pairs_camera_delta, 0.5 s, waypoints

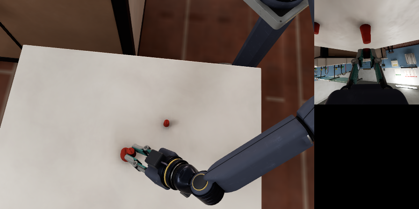R -54 123 714, -65 -14 75, -55 76 -33, 19. Camera 1600, 1 -30 -95

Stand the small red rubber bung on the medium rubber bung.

position x=-5 y=+2 z=+4 rotation rx=+5.3 ry=-1.7 rz=-3.8 grip=-4
